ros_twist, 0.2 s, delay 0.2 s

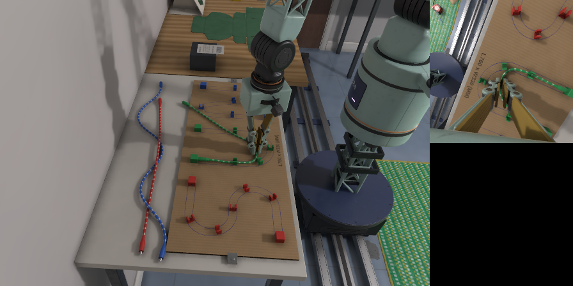R 549 348 23, 0 0 -100, 96 28 0, 6. Camera 677 1102 757, 0 -72 -70, -100 -4 4

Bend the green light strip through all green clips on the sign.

twist: {linear: {x: 0.000, y: 0.000, z: 0.039}, angular: {x: 0.00, y: 0.00, z: 0.00}}
gripper: {position: 0.000}
